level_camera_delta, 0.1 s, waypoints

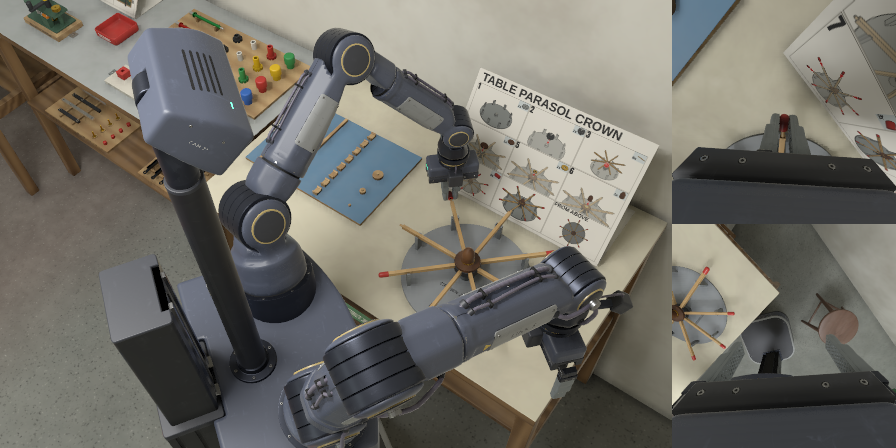R 243 1032 501, 0 100 0, 20 0 -98, 110. L 164 1303 1056, 0 100 0, 100 0 10, 11. Base. Camera 1364, -6 80 60, 100 8 0

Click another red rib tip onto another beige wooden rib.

R500500500 L501499489500499500489 B500500500
